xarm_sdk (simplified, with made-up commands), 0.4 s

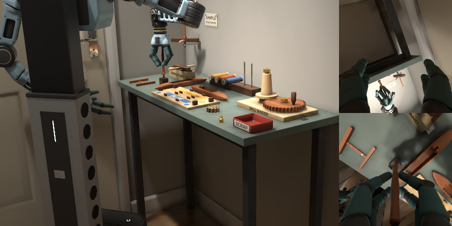R 425 -214 912, -7 -1 -100, 2 -100 1, 12, tips 19 -14 131, 19 13 131, -19 13 131, -19 -13 131. L 316 51 744, 87 -44 -21, 49 79 36, 112, tips 19 66 131, 19 -66 131, -19 -66 131, -19 66 131. Base. Camera -1563 -985 1307, 90 34 -29, 34 -94 -5
right.set_servo_cartesian([425.3, -213.9, 912.0, 179.3, 3.8, 0.9])
right.set_gripper_position(88)
right.move_thumb(18.7, -14.3, 131.0)
right.move_index(18.6, 13.5, 130.7)
right.move_middle(-18.6, 12.8, 130.8)
right.move_ring(-18.6, -12.8, 130.8)
left.set_servo_cartesian([315.7, 51.4, 743.7, 119.6, 65.3, 90.4])
left.set_gripper_position(850)
left.move_thumb(18.6, 66.1, 131.0)
left.move_index(18.6, -66.1, 131.0)
left.move_middle(-18.6, -66.1, 131.0)
left.move_ring(-18.6, 66.1, 131.0)
base.move(0.0, 0.0, 0.0)

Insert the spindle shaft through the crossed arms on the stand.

right.set_servo_cartesian([425.1, -214.3, 912.2, 179.3, 3.7, 0.9])
right.set_gripper_position(0)
right.move_thumb(18.7, -0.9, 125.5)
right.move_index(18.6, -6.3, 122.0)
right.move_middle(-18.6, -7.4, 121.8)
right.move_ring(-18.6, 7.4, 121.9)
left.set_servo_cartesian([315.2, 51.1, 743.9, 119.5, 65.3, 90.4])
base.move(0.0, 0.1, 0.0)
